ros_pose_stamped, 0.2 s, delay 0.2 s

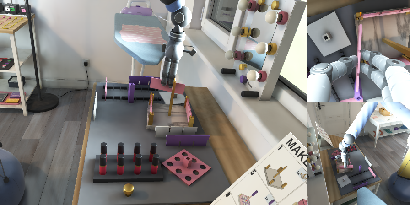R 601 -836 894, -6 1 -100, -89 -45 5, 0, tips 0 -11 176, 15 9 178, -15 10 178. Base. Camera -219 -1343 1337, 71 49 -50, 61 -78 11
pose: {position: {x: 0.6012, y: -0.8364, z: 0.8941}, orientation: {x: 0.852, y: -0.522, z: -0.030, w: 0.011}}
gripper: {position: 0.0000}
thumb: {thumb_x: 0.0000, thumb_y: -0.0111, thumb_z: 0.1761}
index: {index_x: 0.0152, index_y: 0.0094, index_z: 0.1782}
middle: {middle_x: -0.0152, middle_y: 0.0099, middle_z: 0.1776}
base: {forward: 0.0000, left: 0.0000, turn_left: 0.000}

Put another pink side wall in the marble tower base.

pose: {position: {x: 0.5994, y: -0.8575, z: 0.8923}, orientation: {x: 0.895, y: -0.444, z: -0.031, w: 0.010}}
thumb: {thumb_x: 0.0000, thumb_y: 0.0050, thumb_z: 0.1678}
index: {index_x: 0.0152, index_y: -0.0047, index_z: 0.1718}
middle: {middle_x: -0.0152, middle_y: -0.0026, middle_z: 0.1721}
